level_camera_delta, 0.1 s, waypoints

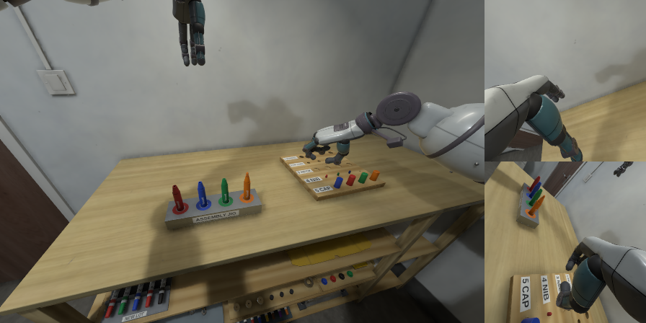R 285 303 512, 1 96 28, -93 -10 37, 16, tips 24 33 133, 26 84 135, 8 54 93. L -136 -14 555, 0 100 0, 41 0 -91, 119, tips 22 14 152, 30 -130 154, 6 -130 154. Base. Camera 1262, 0 52 86, 100 0 0

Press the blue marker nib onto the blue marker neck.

R529505511500501499501t500499500i500500500m500500500 L500501500 B500500500
